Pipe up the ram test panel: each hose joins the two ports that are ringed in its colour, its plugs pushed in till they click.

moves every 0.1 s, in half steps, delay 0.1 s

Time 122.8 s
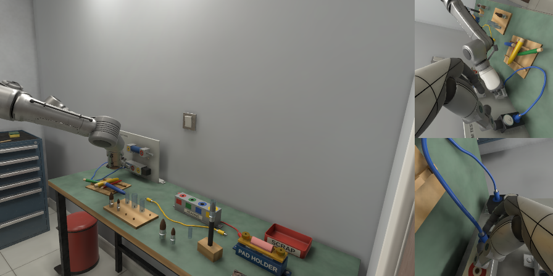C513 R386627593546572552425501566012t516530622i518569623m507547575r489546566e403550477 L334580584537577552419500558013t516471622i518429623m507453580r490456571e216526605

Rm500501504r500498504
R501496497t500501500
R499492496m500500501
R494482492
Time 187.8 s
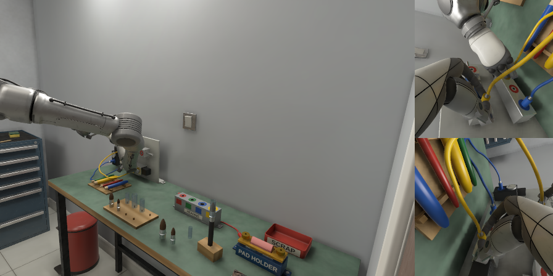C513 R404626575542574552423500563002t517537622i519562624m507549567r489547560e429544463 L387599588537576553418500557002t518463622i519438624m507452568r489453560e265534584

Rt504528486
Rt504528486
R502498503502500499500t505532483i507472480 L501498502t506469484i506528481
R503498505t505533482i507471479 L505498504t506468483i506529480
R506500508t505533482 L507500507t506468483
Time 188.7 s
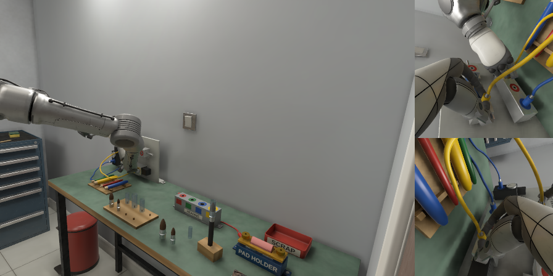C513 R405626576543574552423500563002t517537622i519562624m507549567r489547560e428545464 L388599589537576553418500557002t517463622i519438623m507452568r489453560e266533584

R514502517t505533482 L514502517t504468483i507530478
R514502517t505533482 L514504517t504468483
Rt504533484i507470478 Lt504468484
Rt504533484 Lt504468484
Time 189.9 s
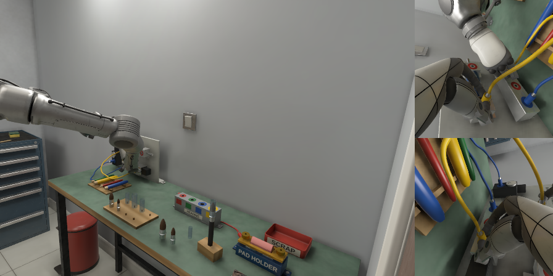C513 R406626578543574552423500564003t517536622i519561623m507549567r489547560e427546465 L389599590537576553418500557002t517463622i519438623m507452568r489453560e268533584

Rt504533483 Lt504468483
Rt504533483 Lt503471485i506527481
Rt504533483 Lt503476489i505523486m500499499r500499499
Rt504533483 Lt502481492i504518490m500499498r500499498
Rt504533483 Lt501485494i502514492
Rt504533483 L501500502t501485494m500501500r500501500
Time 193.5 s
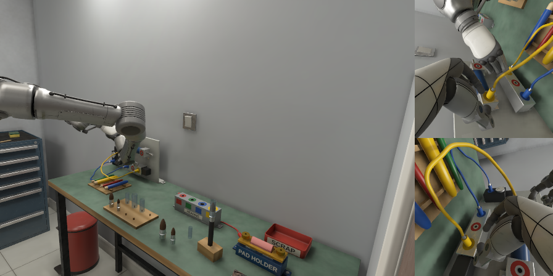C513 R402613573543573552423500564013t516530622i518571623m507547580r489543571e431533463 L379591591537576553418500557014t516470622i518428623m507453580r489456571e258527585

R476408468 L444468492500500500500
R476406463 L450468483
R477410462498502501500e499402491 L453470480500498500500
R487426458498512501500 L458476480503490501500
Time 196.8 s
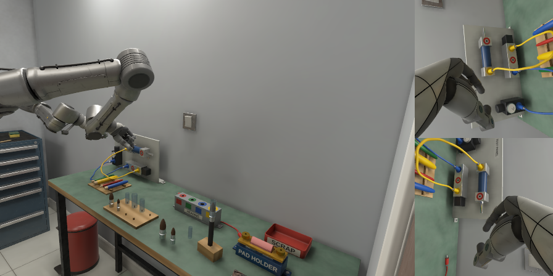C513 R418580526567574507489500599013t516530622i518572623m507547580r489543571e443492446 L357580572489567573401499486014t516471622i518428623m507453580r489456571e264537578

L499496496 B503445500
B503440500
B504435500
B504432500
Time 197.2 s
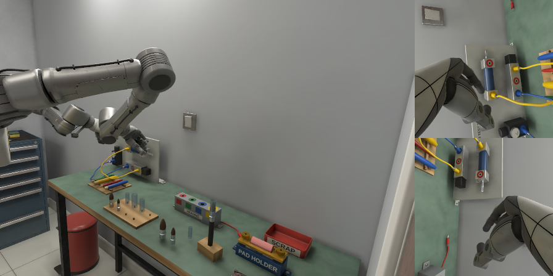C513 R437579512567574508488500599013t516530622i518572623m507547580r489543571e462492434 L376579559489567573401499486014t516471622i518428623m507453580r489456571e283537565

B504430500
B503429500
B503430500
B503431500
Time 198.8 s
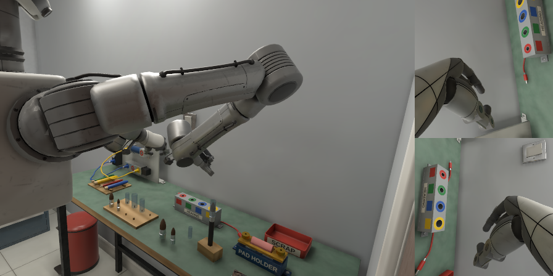C513 R507580464566574508488500599013t516530622i518572623m507547580r489543571e532492386 L447579511489567574401499485014t516471622i518428623m507453580r489456571e353537517

hold
hold
R504502495500504500500t500499500i499501500 L503500498t500501500i500499500
R505504497501510502500 L504504502500498500500
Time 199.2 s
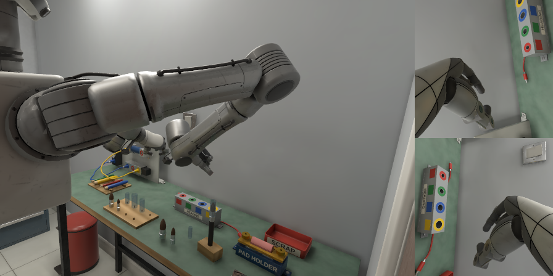C513 R507580464566574508488500599013t516530622i518572623m507547580r489543571e531492386 L446580511489567574401500485014t516471622i518428623m507453580r489456571e353537517

R509508499503518501500 L508510509499496498500
R513514498503524501500 L513514513499496498500
R518518495504530502500 L517518515499494498500
R523518495504536502500e491520530 L518518517499494498500
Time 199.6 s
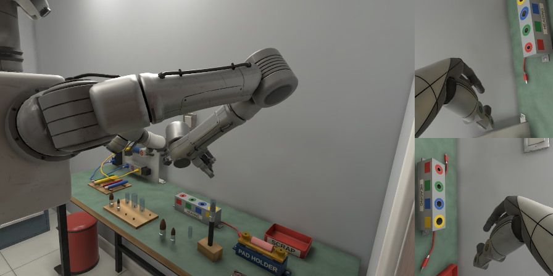C513 R509582464566575501500499600015t516529622i518572624m507547580r489543571e531495388 L448582513488567573401500483015t516471622i518427623m507453580r489456571e354539517

R523520495504538502500e491520530 L520518516499494498500
R523520495506538501500e493524526 L518520517499494498500
R523520495506536501500e494526523 L518522517499494498500
R523520495504536502500e492524524 L520520516501494497500
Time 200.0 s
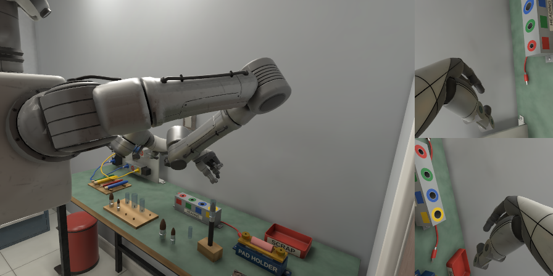C513 R514587462562577485528496596015t516529622i518573624m507547580r489543571e530499394 L452587517484568571402500478015t516471622i518427623m507453580r489456571e358542516

R522520493504536502500 L520520516501494497500
R523520495506538501500 L520520516498494497500
R524520493506538501500 L518520517498494497500
R524520493504536502500 L518520517499494498500
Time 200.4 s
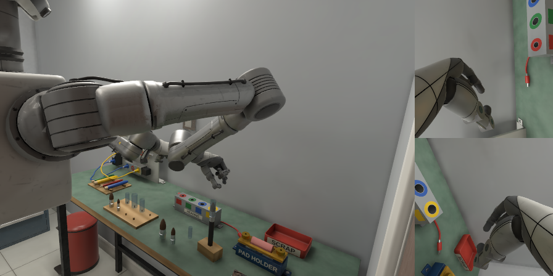C513 R519591461555579472553493585015t516529622i518573624m507547580r489543571e529504398 L457591521482569570404502473015t516471622i518427623m507453580r489456571e362545515

R526520492504536502500e492524517 L520520516499494498500
R524518493504536502500e492520517 L521518517499494498500
R524520493504536502500 L520520516499494498500
R524520493506536501500 L518520517501494497500
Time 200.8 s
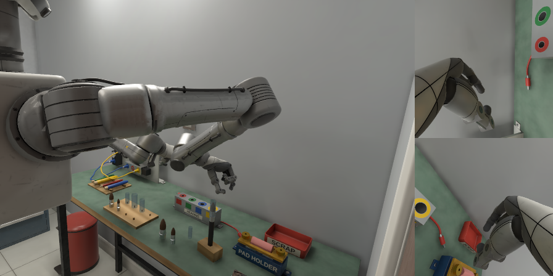C513 R525596459544581460574493567015t516529622i518573624m507547580r489543571e528509400 L461596525479570568405502469015t516471622i518427623m507453580r489456571e366548513

R524520493506536501500 L518520517499494496500
R526520492504538502500 L519518518498494497500e522510493
R526520492504538502500 L520520516499494498500e526506492
R526520492504536502500 L520520516499494498500
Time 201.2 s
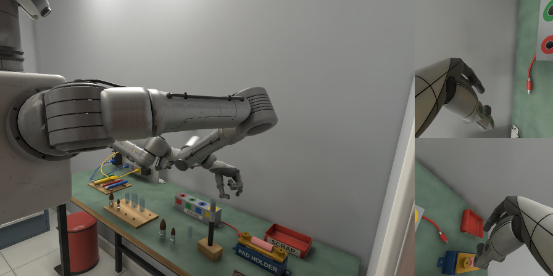C513 R530601458530583452590492543015t516529622i518573624m507547580r489543571e527515402 L465601529477571566407504464015t516471622i518427623m507453580r489456571e370551512

R526518492506536501500 L518518517499494498500
R525520491506536501500 L518520517499494498500
R525520491504536502500e492526513 L518522517499494496500
R523524492504534502500e490524514 L519524514499494496500
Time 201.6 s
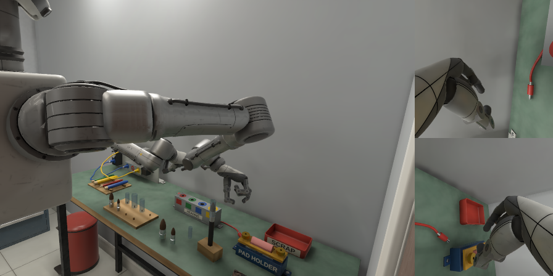C513 R535606456514585449598493516015t516529622i518573624m507547580r489543571e527521403 L470606533474572564409504459015t516471622i518427623m507453580r489456571e375553510

R520534494504528502500 L513532513499496498500
R514546496503520501500 L510546508500496500500
R507560496502512499500 L505560504
R501568497 L503568501e513534480
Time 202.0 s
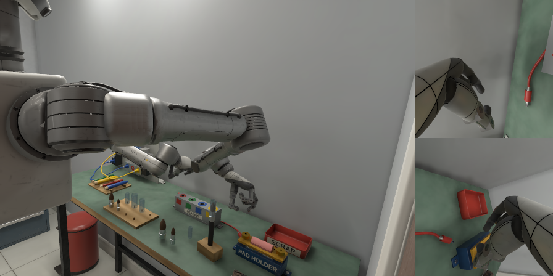C513 R539614455502586449600495495015t516529622i518573624m507547580r489543571e525527404 L473614536472573563411505455015t516471622i518427623m507453580r489456571e379557506

R499568498 L498568501e511530481
R499560498502500499500 L497560499
R498542497 L498542497
R498526497 L498526497
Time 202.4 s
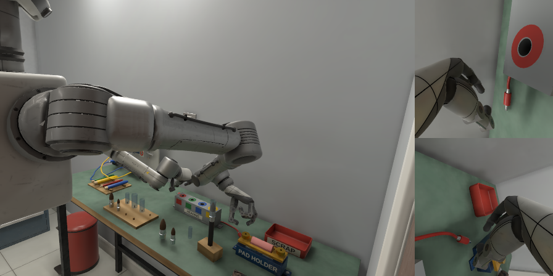C513 R540629455501586449600495492015t516529622i518573624m507547580r489543571e521537407 L474628537472572563411505455015t516471622i518427623m507453580r489456571e381564502

R499510498 L497512499
L497502499
hold
hold
hold
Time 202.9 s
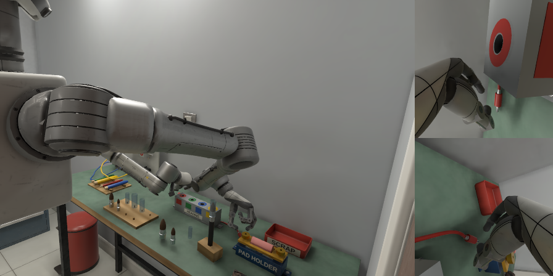C513 R540632455501586450600494492015t516529622i518573624m507547580r489543571e520540407 L474632536472573563411505455015t516471622i518427623m507453580r489456571e381566501

hold
R497502499 L499502498499500498500
R496506498 L497506499
R496514498 L497514499
R496518498 L497520499
R496520498500498500500e488514511 L497520499
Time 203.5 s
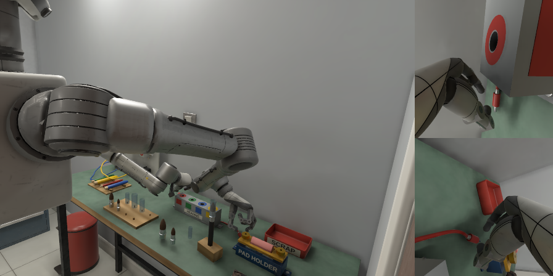C513 R539634455501586450600494492015t516529622i518573624m507547580r489543571e520542407 L474634537473573563411505455015t516471622i518427623m507453580r489456571e381567500

R499518498 L496518501
R499516498 L497516499
R497512499 L497514499499498498500
R497508499 L499508498
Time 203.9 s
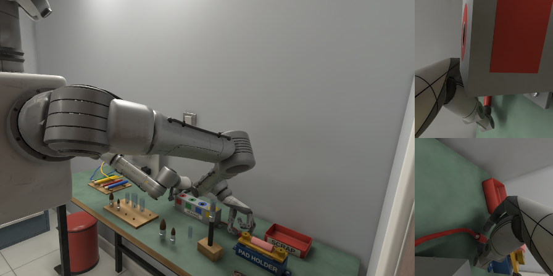C513 R539639455501586450600495493015t516529622i518573624m507547580r489543571e518544408 L473638537473573563411505455015t516471622i518427623m507453580r489456571e382570499

R499504498 L499504498500500500500
hold
hold
Rt500500501
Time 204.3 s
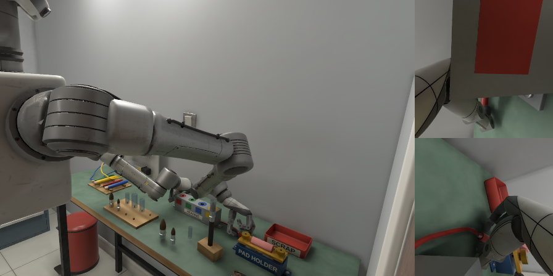C513 R539640455501586450600495493015t516529622i518573624m507547580r489543571e518545409 L473640537473573562411505455015t516471622i518427623m507453580r489456571e382570498

Rt500503501i500497500 Lt501497500i500503500
Rt501504501i501495500 Lt501495500i500504500
Rt501504500 Li500504500
Rt501505500i501495500 Li501504500
R501502497t501505500i500495500 Lt501495500i501504500
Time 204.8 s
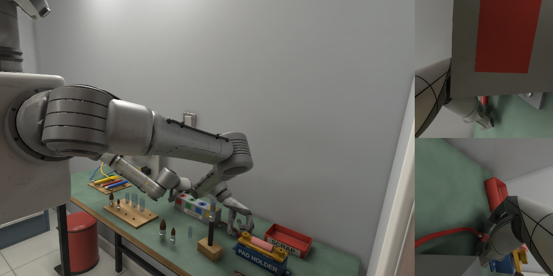C513 R539640455501586450600495493010t517532622i518568624m507547580r489543571e518545409 L473640537473573562411505455011t516469622i518431623m507453580r489456571e382570498

Ri500495500 Li501504500
Rt501504500i501495500 Lt500499500i499500500
Rt500501500i500499500 Lt501490497i501509496m500500498r500500499
Rt501510497i502490495m500500498r500500499 Lt502479492i504519489m500500496r500500497
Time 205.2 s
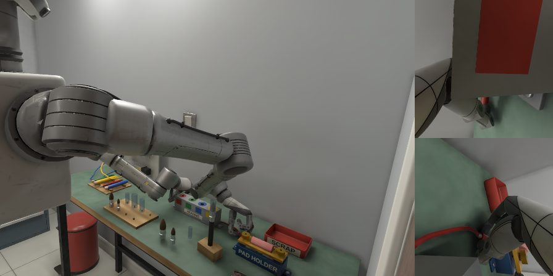C513 R539640455501586450600494493004t517535622i519564624m507547580r489543571e518545409 L473640537473573562411505455009t517468622i518434624m507453580r489456571e382570498

Rt502520492i504481489m500500496r500500497 Lt503472489i505524485
Rt503527488i506474483 Lt502475489i501520489m500500497r500500497
Rt502524489m500500497r500500497 Lt503474489i498519490m500500497r500500497
Rt502525489i506474483m500500497r500500497 Lt503474488m500500497r500500497
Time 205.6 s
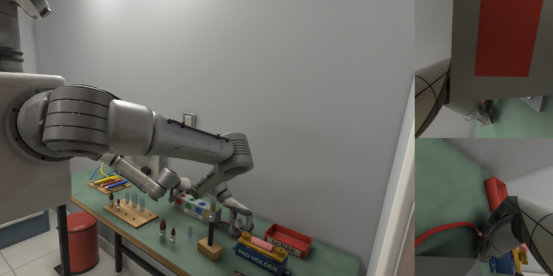C513 R539640455501586450600494493001t518538621i519563623m507547577r489544568e518545409 L474640537473573562411505455002t517464621i521439621m507453575r489456567e382570498

Rt502524489m500500497r500500497 Lt503474488i503521488m500500497r500499497
Rt502524489m500500497r500500497 Lt503474488m500500497r500499497
Rt502524489m500500497r500501497 Lt503474488m500500497r500499497
Rt502524489m500500497r500501497 Lt503474488m500500497r500499497
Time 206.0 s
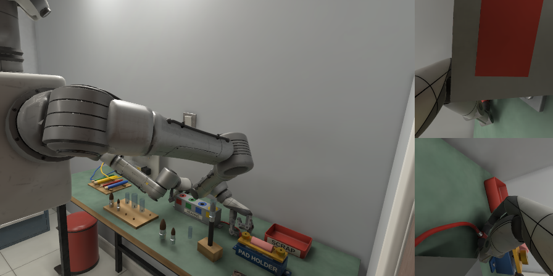C513 R539640455501586450600494493001t518538621i519563623m507547573r489544565e518545408 L474640537473573562411505455002t517464622i520438622m507453571r489455563e382570498

Rt502524490m500500497r500501497 Lt503474488m500499497
Rt502524490m500500497r500501498 Lt503474488r500499498
Rt502524490m500501498r500501498 L497500499t503474488m500499499r500499499
R497496499t502524489m500501498r500502499 L497498499t503474487
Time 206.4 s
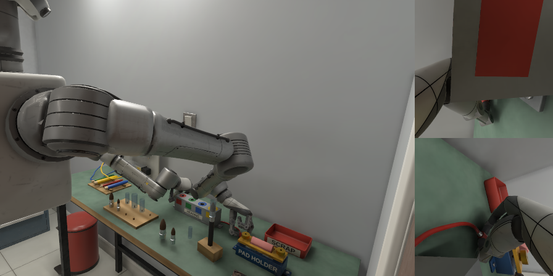C513 R539640455501586450600494493001t518538621i519563623m507547569r489545561e518545409 L474640537473573562411505455002t517464622i520438622m507452568r489454560e382570498

R497488499t502524489m500501499 L497490499t503474487
R498478501t502522491i506475485 L497478499t503474487e503486508
R498466504t501517494i504480489m500501499r500501499 L497466499t503479490i503517491m500499499e501478512
R497456507t500512496i503485492m500501498 L497456499t502484493i502512494m500499498r500499499
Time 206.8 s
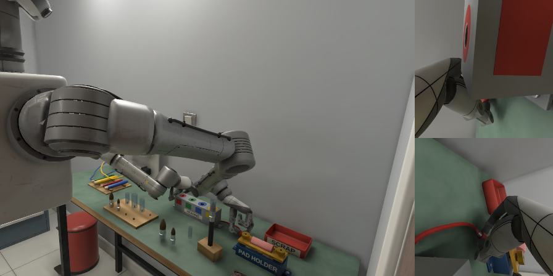C513 R539637456501586450600494493001t518538621i519563624m507549568r489547560e518544408 L473637537473573562411505455002t517464622i520438622m507452568r489454560e382569499

R498452511t500510497i503487493m500500499 L497452499t502489495i501507497
R498454511t500510497 L499454498
R498462508t500510497i502487493m500500501r500499500 L499462498m500500501
R500474507t500510497m500500501 L499474498t502488496i502510497r500500501
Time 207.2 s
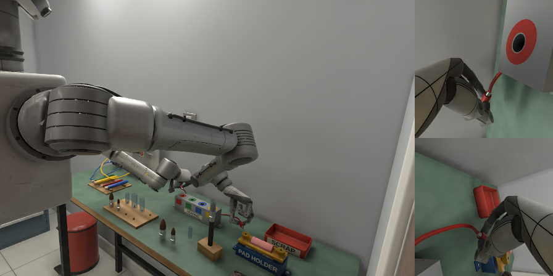C513 R539628458501587450600495493002t518538622i520563624m507549566r489548559e520538408 L473628537473573562411505455003t517463621i519438622m507451566r489453559e380564502

R499484503t500511496 L499484498
Rt500511496
Rt500511496 Lt502487496i501511495
Rt500511496r500500501
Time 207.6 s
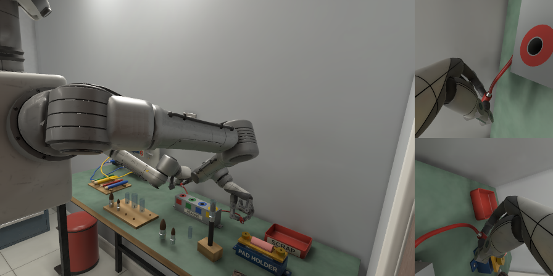C513 R539625459501586450600494493002t518537622i519563624m507549567r489547559e520536409 L473625537473573562411505455002t518463622i520438623m507451567r489453560e380563503

Rt500511496
Rt500511496
Rt500511497
Rt500511497
Rt500511497
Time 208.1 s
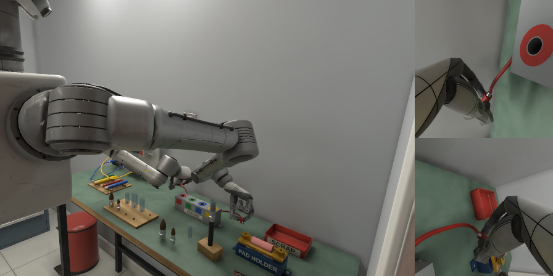C513 R539625459501586450600495493002t518537622i519563624m507549567r489547560e520536409 L473625537473573562411505455002t517463622i519438623m507451567r489453560e380563503

Rt500511496
Rt500511496
Rt500511496
Rt500511496
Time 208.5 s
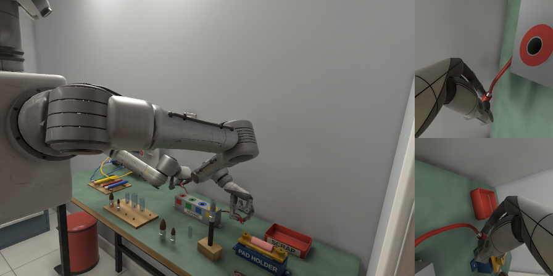C513 R539625459501586450600495493002t518537622i519563624m507549567r489547560e520536409 L473625537473573562411505455002t517463622i519438623m507451567r489453560e380563503

Rt500511496
Rt500511497
R494494502t500511497 L493502500
R490490507t500511497 L487506502496500501500
R483484514t500511496e486494522 L478514507490502499500
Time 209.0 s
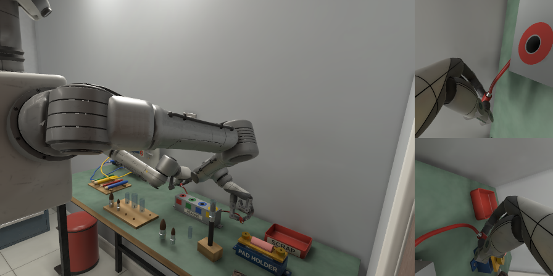C513 R539625460501586450600495493002t518537622i519563624m507549567r489547560e520536409 L473626537473574562411505455002t517463622i519438623m507451567r489453560e379563503

R477480520t500511496 L469520511487502499500
R477478523t500511496 L469526511488502501500e477498508
R481482518t500511496 L472528509490502499500
R488488511t500511497 L483530504493502500500
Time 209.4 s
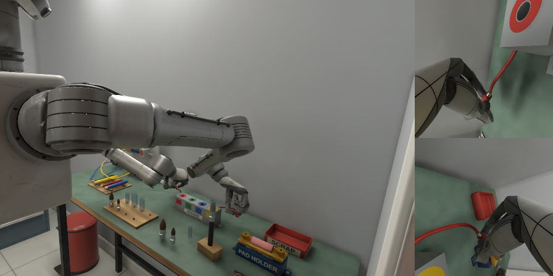C513 R534621464501586450600494493002t518537622i519563624m507549567r489547560e518534412 L467631539473579556411501455002t517463622i519438623m507451567r489453560e374563505

R493492504t500511497 L491530501
Rt500511497 L497526499
Rt500511496 L499518498
Rt500511496 L498512497
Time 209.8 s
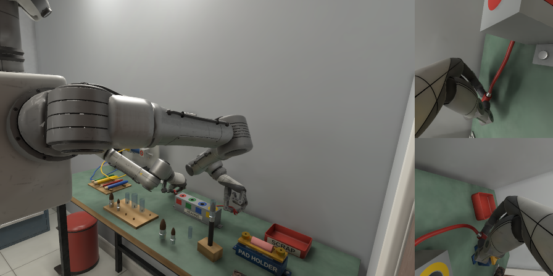C513 R533620465501586450600495493002t518537622i519563624m507549567r489547560e517534414 L465637540473580554410500456002t517463622i519438623m507451567r489453560e372566504

Rt500511496 L498506497t502490496i502509496
Rt500511496 L499502498t501496499i501504499
Rt500511496 Lt500501500i500499500
Rt500511497
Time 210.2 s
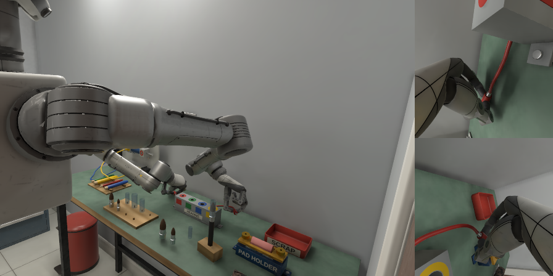C513 R533620465501586450600495493002t518537622i519563624m507549567r489547560e517534414 L465639540474580554410500456003t517463622i519437624m507451567r489453560e373567503

Rt500511497 Lt500501500
Rt500511497 Lt500501500i500500499
Rt500511496 Lt500503500i500498500
Rt500511496 Lt499507500i499493500m500501503r500501503
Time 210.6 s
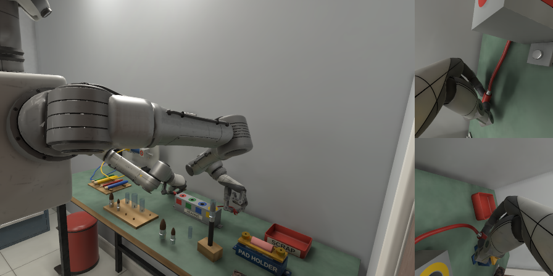C513 R533620465501586450600495493002t518537622i519563624m507549567r489547560e517534414 L465639540474580554410500456006t517465622i519435624m507451567r489453560e373567503

Rt500511496 Lt499508499i499491499m500502507r500503506
Rt500511496 Lt499504500i499495500m500502508r500503507
Rt500511497 Lt500501500m500501508r500502507
Rt500510497 Lt500498500m499500506r500501505
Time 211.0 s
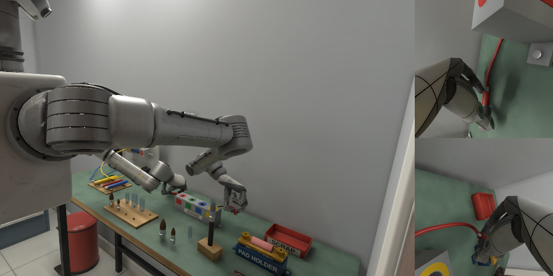C513 R533620465501586450600495493002t518537622i519563624m507549567r489547560e517534414 L465639540474580554410500456015t516472622i518427623m507453575r489456567e373567503

Rt500510497
Rt500511496 Lt500499500m500500502
Rt500511496 Lr500500501
Rt500511496
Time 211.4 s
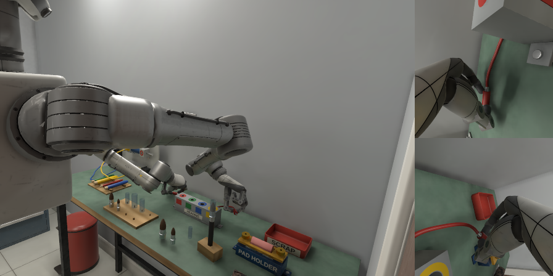C513 R533620465501586450600495493002t518537622i519563624m507549567r489547560e517534414 L465639540474580554410500456014t516470622i518428624m507453580r489457571e373567503

Rt500510497 L501498497506494501500
Rt500510497 L501498494511488502500
Rt500511497 L504496492518482505500
Rt500511497 L506496491523478509500
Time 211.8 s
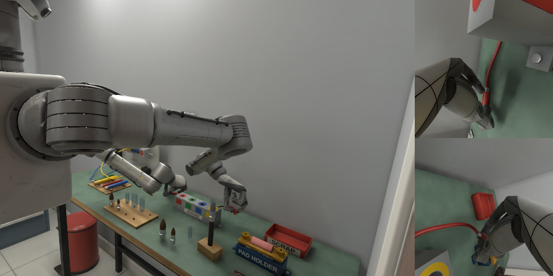C513 R533620465501586450600494493002t518537622i519563624m507549567r489547560e517534414 L465639539469577557413501451014t516470622i518428624m507453580r489457571e375568502

Rt500511496 L506498491522478507500
Rt500511496 L504502492518482505500
Rt500511496 L502504496512490504500
Rt500510497 L499506498e521502488
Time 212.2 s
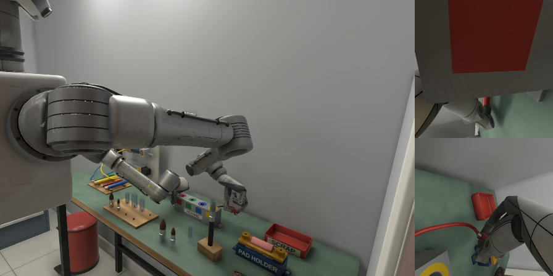C513 R533620465501586450600495493002t518537622i519563624m507549567r489547560e517534414 L466639538457567561421505439014t516470622i518428624m507453580r489457571e384572496

Rt500510497 L497504499
Rt500511497
Rt500511496
Rt500511496 Lt500497500i500504500
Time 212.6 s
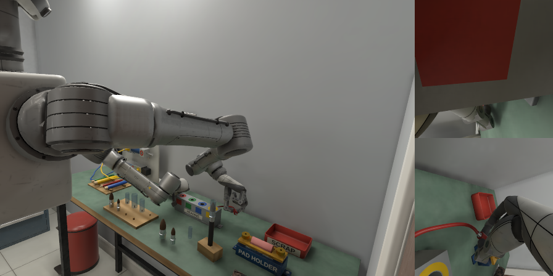C513 R533620465501586450600494493002t518537622i519563624m507549567r489547560e517534414 L466640539456565562421505439014t516470622i518428624m507453580r489457571e386572495

Rt500511496 Lt501496500i501505500
Rt500510497 Li501506500
Rt500510497 Lt501495500i501506500
Rt500510497 Li501506500
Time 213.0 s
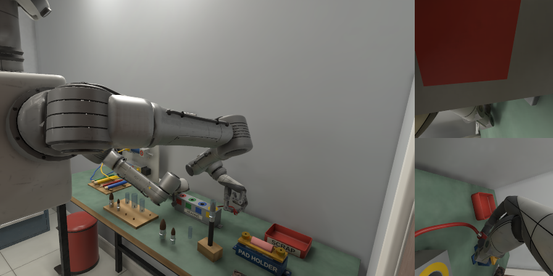C513 R533620465501586450600495493002t518537622i519563624m507549567r489547560e517534414 L466640538456565562421505439009t517468622i518433624m507453580r489457571e386572495

Rt500511497 Lt501495500i501506499
Rt500511497 Lt500499500i500502499
Rt500511496 Lt501491497i502510495m500500499r500500499
Rt500511496 Lt502481492i504520488m500500497r500500497
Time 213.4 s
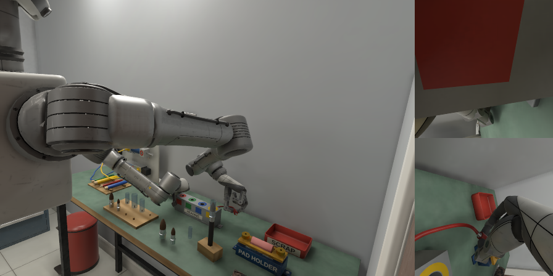C513 R533620465501586450600495493002t518537622i519563624m507549567r489547560e517534414 L466639539457565562421505439004t517465622i519436624m507453580r489457571e386572495

Rt500511496 Lt503472487i505526483m500500496
Rt500511497 Lt503473487i505523486r500500497
Rt500510497 Lt503472487m500500497r500500497
Rt500511497 Lt503472487m500500497r500500497
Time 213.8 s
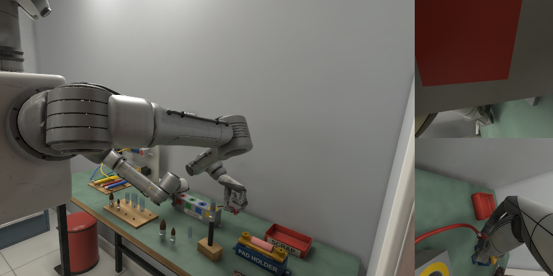C513 R533620465501586450600495493002t518537622i519563624m507549567r489547560e517534414 L466639539456565562421505439002t517464622i519439622m507453576r489456568e386572495

Rt500511496 Lt503472487m500500497r500499497
Rt500511496 Lt503472487m500500497r500499497
Rt500511496 Lt503472487m500500497r500499497
Rt500511497 Lt503472486m500500497r500499497
